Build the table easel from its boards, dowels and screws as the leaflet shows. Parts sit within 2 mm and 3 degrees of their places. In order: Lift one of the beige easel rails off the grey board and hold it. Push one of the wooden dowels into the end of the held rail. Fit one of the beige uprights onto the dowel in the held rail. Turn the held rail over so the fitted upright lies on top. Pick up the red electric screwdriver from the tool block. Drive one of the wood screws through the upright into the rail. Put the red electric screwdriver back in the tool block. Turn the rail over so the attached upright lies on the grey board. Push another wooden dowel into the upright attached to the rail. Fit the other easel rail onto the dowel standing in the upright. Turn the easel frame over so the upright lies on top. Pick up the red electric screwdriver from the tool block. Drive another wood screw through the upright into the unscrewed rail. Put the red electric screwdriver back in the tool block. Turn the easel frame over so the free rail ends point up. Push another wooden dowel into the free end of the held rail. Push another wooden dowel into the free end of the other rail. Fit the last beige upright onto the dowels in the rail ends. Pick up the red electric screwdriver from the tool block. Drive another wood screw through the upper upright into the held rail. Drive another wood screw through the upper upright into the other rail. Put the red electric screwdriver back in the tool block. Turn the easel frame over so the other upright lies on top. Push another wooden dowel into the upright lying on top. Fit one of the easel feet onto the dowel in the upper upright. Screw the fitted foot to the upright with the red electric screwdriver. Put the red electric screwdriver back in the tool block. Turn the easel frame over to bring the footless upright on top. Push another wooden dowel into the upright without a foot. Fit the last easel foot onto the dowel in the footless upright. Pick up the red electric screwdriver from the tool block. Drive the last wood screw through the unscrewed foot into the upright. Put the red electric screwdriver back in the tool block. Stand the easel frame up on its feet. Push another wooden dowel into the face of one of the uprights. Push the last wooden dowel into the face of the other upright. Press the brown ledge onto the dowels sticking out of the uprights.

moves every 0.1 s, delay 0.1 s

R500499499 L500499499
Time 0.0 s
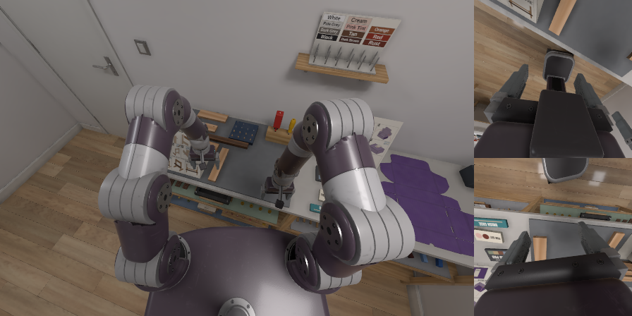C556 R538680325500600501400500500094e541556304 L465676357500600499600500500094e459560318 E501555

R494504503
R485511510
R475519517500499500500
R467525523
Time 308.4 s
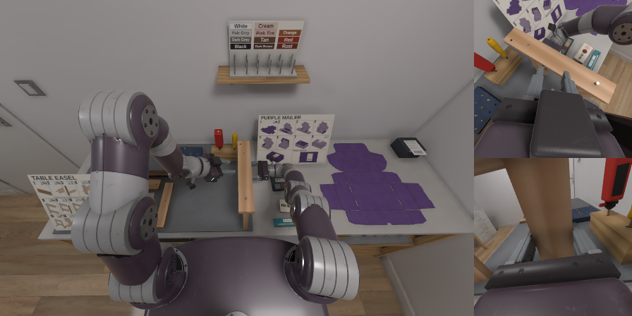C554 R505698378400501498498499600070e556656325 L491654355559565547552514416044e455550304 E499553

L484512548501472510505
L484512545499472507500
L484512545498471504506
L484511543495473501500
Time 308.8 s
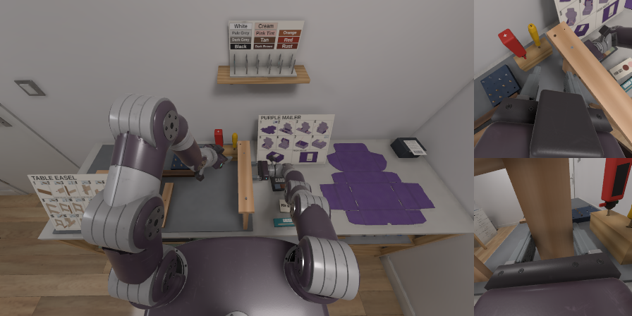C554 R505698378400501498498499600070e556656325 L484660377528571564580519444055e462555309 E499553

L484511542492475499507
L485511544490479498500
L486512545488484497506
L486512546487486496500
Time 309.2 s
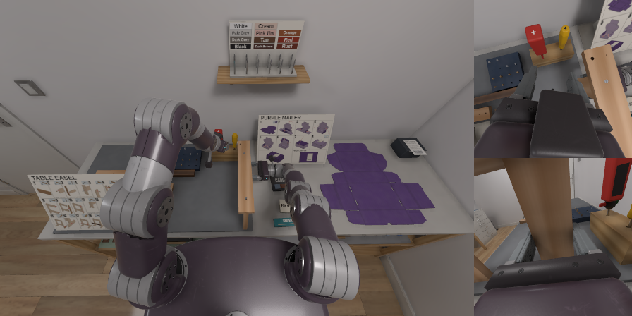C554 R505698378400501498498499600070e555656325 L478665396511580558594510469068e463564319 E499553

L486512545488486496504
L487510536491488497500
L491506527494491498500
L495503516497495498500
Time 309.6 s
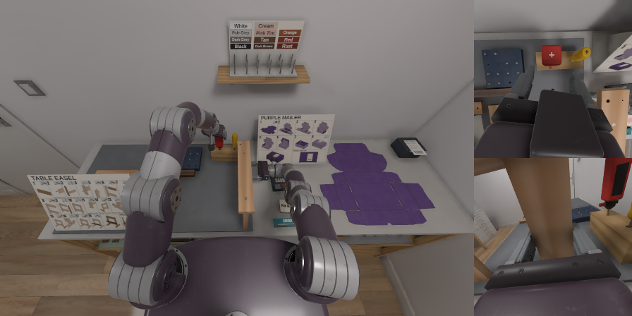C554 R505698378400501498498499600070e556656324 L474670412506588547599501485072e461577328 E499553

L497501507
L499500502500499500500
hold
hold
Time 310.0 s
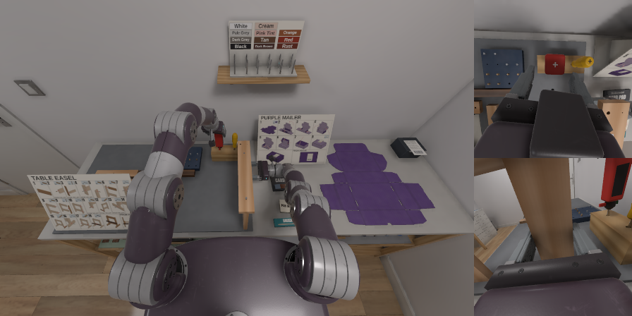C554 R505698378400501498498499600070e556656325 L473671415506589546599500487072e461580330 E499553

L500499499501500500500
hold
L499498498
hold
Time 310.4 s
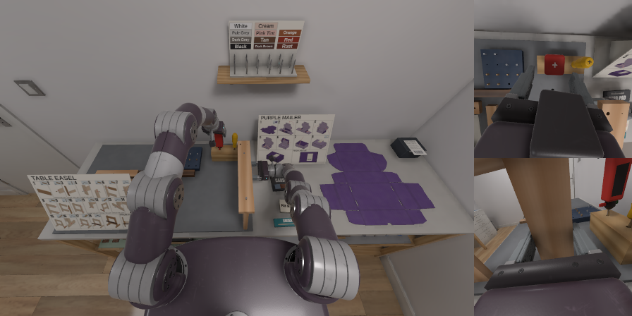C554 R505698378400501498498499600070e556656325 L473671415506588546599500487072e461580330 E499553

hold
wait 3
L501507503500496500500
L502515507501493500500
L502522510501492500500
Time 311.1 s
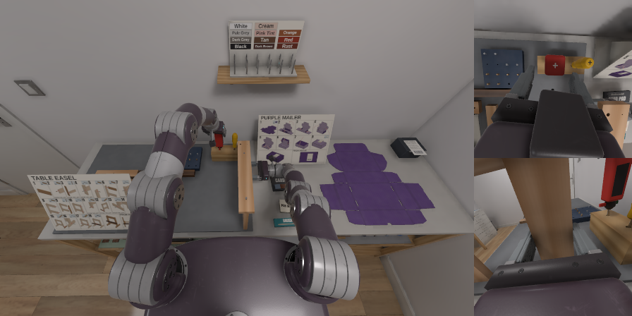C554 R505698378400501498498499600070e556656325 L473673416504589546600500491072e462584332 E499553

L502524512501492500500
L501524512501495500500
L500521510501498500500
L499516508
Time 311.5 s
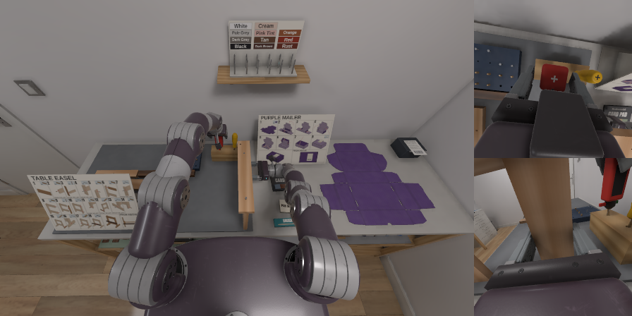C554 R505698378400501498498499600070e556656325 L474684421500588547600500500072e464598335 E499553

L499511506
L499506503
L500502500
L500500499
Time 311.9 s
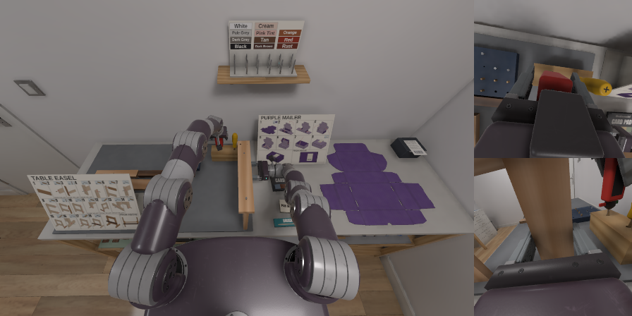C554 R505698378400501498498499600070e556656324 L474689424500588547600500500072e464604336 E499553

hold
hold
L499499498500500500460
L499499498500500500460
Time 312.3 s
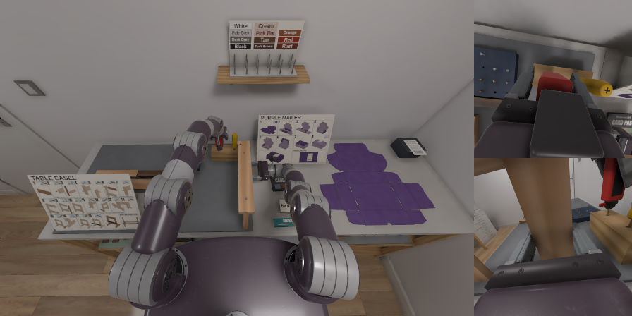C554 R505698378400501498498499600070e556656325 L474689424500588548600500500060e464604336 E499553

L499499498500500500460
L500499498500500500490
L500499498501500500490
L500499498501500500490
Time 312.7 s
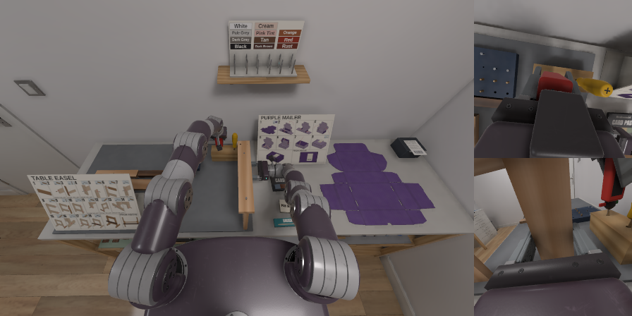C554 R505698378400501498498499600070e556656325 L474689424500588548600500500046e464604336 E499553

hold
L499499499500500499500
hold
hold
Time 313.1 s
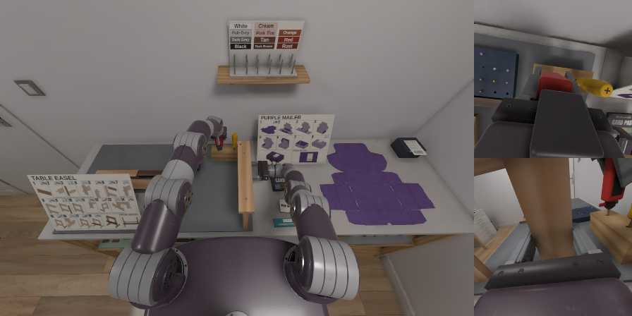C554 R505698378400501498498499600070e556656325 L474689424500588547600500500046e464604336 E499553

L500499498
hold
hold
L500487498
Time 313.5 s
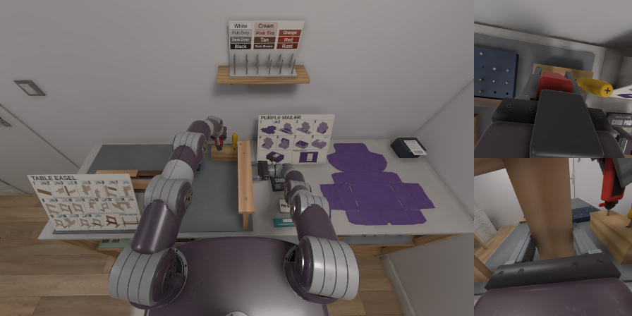C554 R505698378400501498498499600070e556656325 L474689424500588548600500500046e464604336 E499553

L500475498
L500461498
L500455498
L500460498
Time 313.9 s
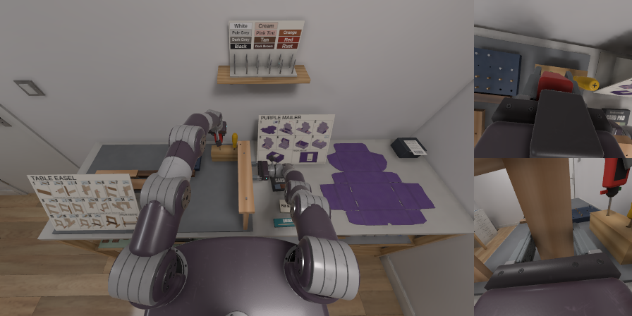C554 R505698377400501498498499600070e556656324 L474675424500588548600500500046e464593334 E499553

L499470498
L499481499
L499490499
hold
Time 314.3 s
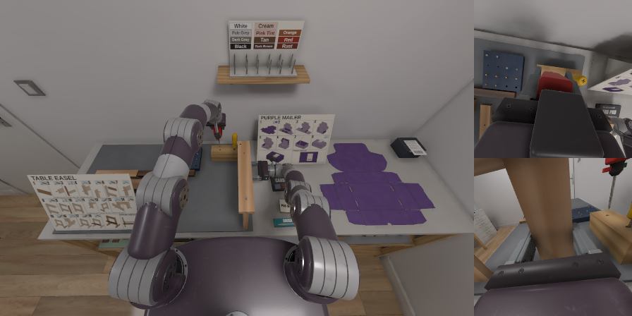C554 R505698378400501498498499600070e556656324 L474667424500588548600500500046e463588333 E499553

L500496498
hold
hold
L500487493499501501500
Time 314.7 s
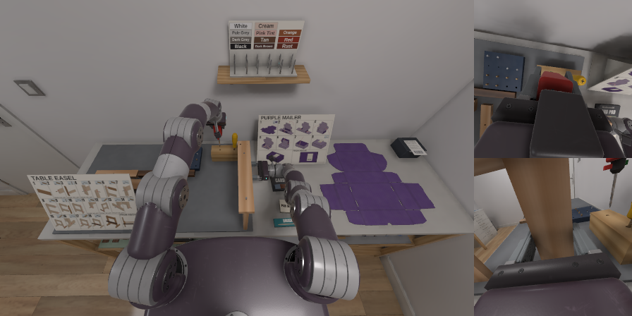C554 R505698378400501498498499600070e556656324 L474667424500588548600500500046e463587333 E499553

L501477485497503501500
L505475469494507501500
L508480454491511502500
L509481447490513502500
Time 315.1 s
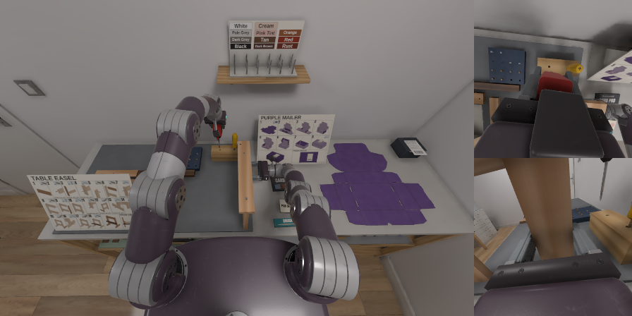C554 R505698377400501497497499600070e556656324 L476658412503591540599502490046e464573326 E499553

L510481447490513501500
L510481448491513500500
L510481449492513500500
L510481448493514500500
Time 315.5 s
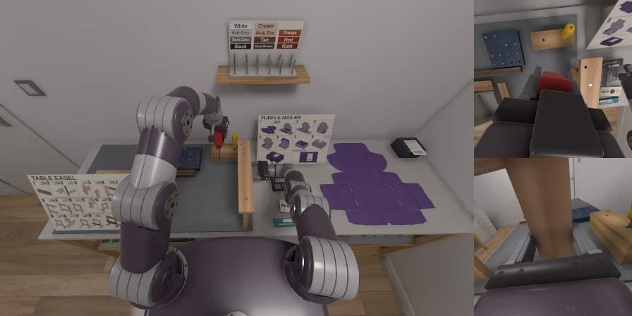C554 R505698378400501497497499600070e556656325 L481650390509596528595500470046e463558315 E499553

L510481448493514499500
L511480447494514499500
L512479449496515498500
L514478451497516498500
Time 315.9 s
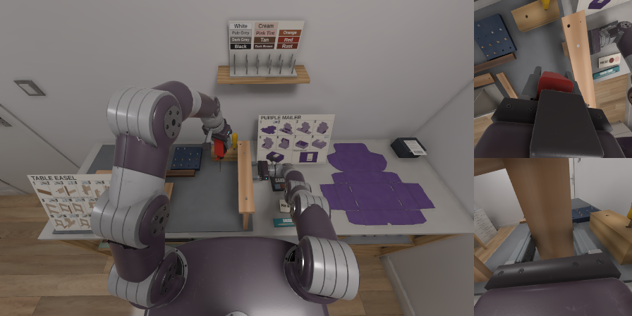C554 R505698378400501498498499600070e556656325 L486642369515597519587496450046e462546301 E499553

L516477453499516497500
L520475454501517496500e497480466
L522474456502518496500e497482466
L524473459503519496500e496485466
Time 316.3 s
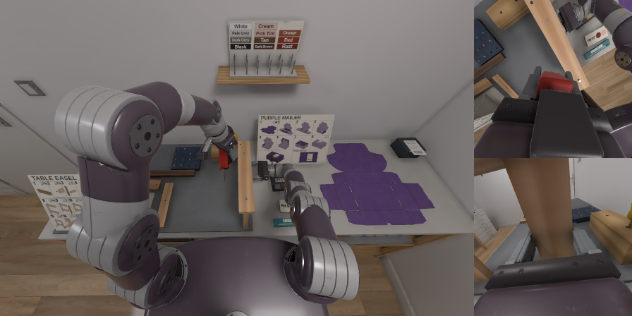C554 R505699378400501497497499600070e556657325 L495632350524596516571494430046e461538285 E499553

L525472460505520495500e494488465
L525472460506520494500e491490465
L525473460506520494500e490493466
L522481464506519495500e491496474
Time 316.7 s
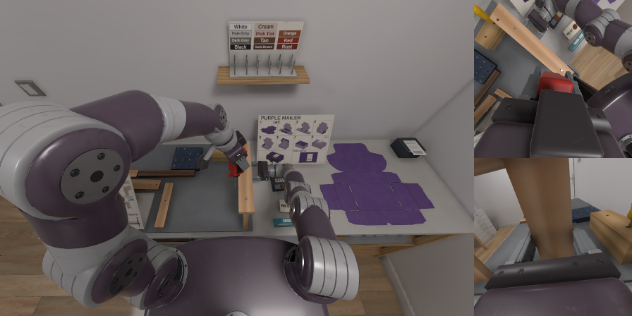C554 R505699378400501498498499600070e555657325 L506621333536592516547497412046e457533269 E499553

L519491470505516495500e494498483
L511503483503509497500e499499495
L503511494e503501504
L500510498500501499500e504501506
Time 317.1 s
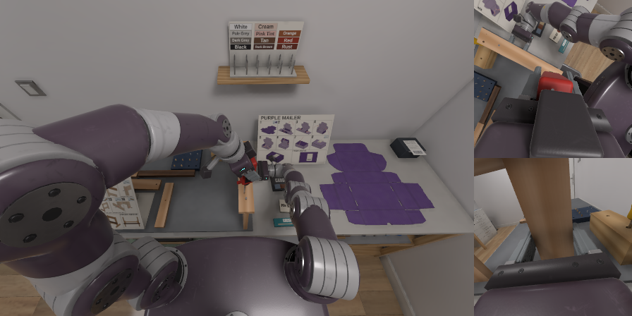C554 R505699378400501498498499600070e556657325 L512621326542590515534500406046e456533266 E499553

L499505498
hold
hold
hold
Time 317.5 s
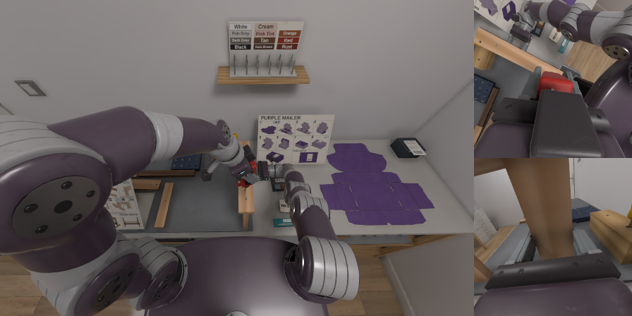C554 R505699378400501498498499600070e556657325 L511623326543589515533500406046e457533267 E499553

hold
hold
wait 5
L499500498
L499502498500500499500
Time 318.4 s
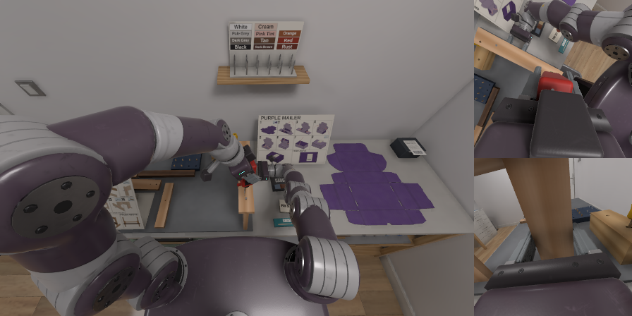C554 R505699378400501498498499600070e556657325 L511623326543589515533500406046e457533267 E499553

L500503498501500498500
L500503498501500498500
L499503498500500498500
L499503498500500498500
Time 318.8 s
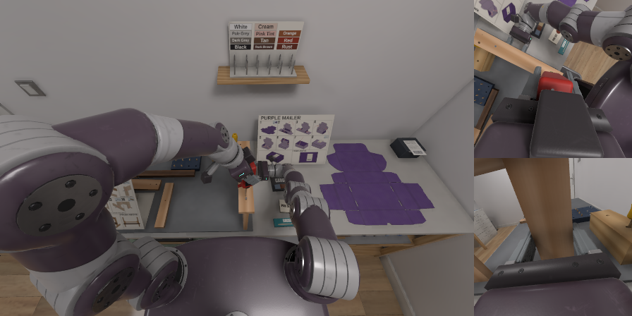C554 R505699378400501498498499600070e556657325 L512625325545588515533499406046e457533268 E499553

hold
L499501498
hold
L499500499
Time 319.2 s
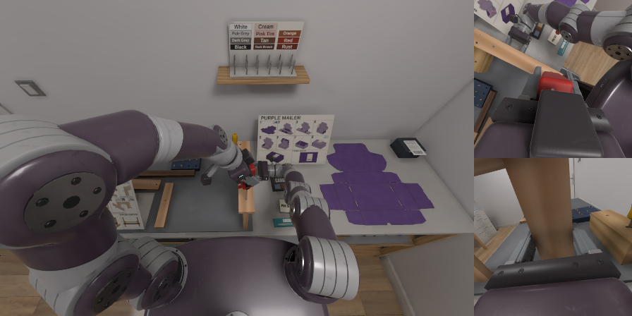C554 R505699378400501498498499600070e556657325 L512627325546587515533499406046e457533268 E499553

L500500499
hold
L499500498
L499500498
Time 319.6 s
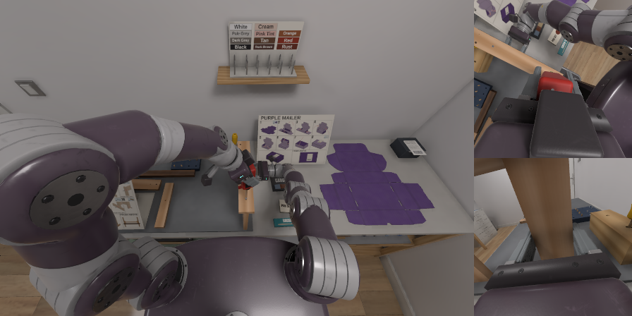C554 R505699378400501498498499600070e555657325 L512627325546587515533499406046e457534268 E499553

L499500498
L499500498
L499500499
L499501499
